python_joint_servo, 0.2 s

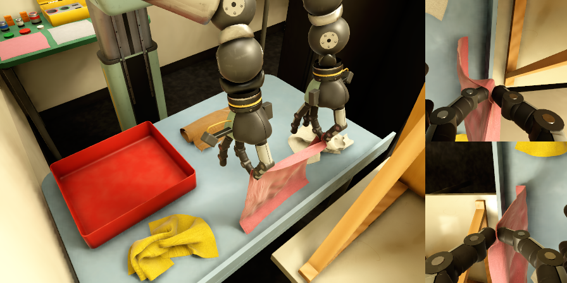R joints 103 7 -121 62 -60 12 -32, 724 -85 249, 27 0 -96, -96 0 -27, 0, tips 0 -9 144, 23 77 145, 0 8 146, -23 78 145. L joints 100 14 -120 62 -59 9 -37, 734 142 226, 28 0 -96, 96 1 28, 0, tips 0 4 145, 23 -77 145, 0 -11 149, -23 -78 145. Torso joints 824. Base. Camera 984 -375 714, -58 41 -70, 60 80 -2
right.servo_j([1.799, 0.124, -2.118, 1.074, -1.053, 0.205, -0.550])
right.gripper.move(0.000)
right.move_thumb(0.000, -0.009, 0.144)
right.move_index(0.023, 0.077, 0.145)
right.move_middle(0.000, 0.008, 0.146)
right.move_ring(-0.023, 0.078, 0.145)
left.servo_j([1.747, 0.238, -2.097, 1.077, -1.029, 0.156, -0.654])
left.gripper.move(0.000)
left.move_thumb(0.000, 0.004, 0.145)
left.move_index(0.023, -0.077, 0.145)
left.move_middle(0.000, -0.011, 0.149)
left.move_ring(-0.023, -0.078, 0.145)
torso.move(0.824)
base.move(0.000, 0.000, 0.000)

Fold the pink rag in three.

right.servo_j([1.790, 0.145, -2.107, 1.126, -1.062, 0.192, -0.528])
right.gripper.move(0.001)
right.move_thumb(0.000, 0.000, 0.140)
right.move_index(0.023, 0.078, 0.144)
right.move_middle(0.000, -0.005, 0.140)
left.servo_j([1.737, 0.255, -2.091, 1.120, -1.039, 0.146, -0.637])
left.move_thumb(0.000, -0.006, 0.140)
left.move_middle(0.000, 0.010, 0.139)
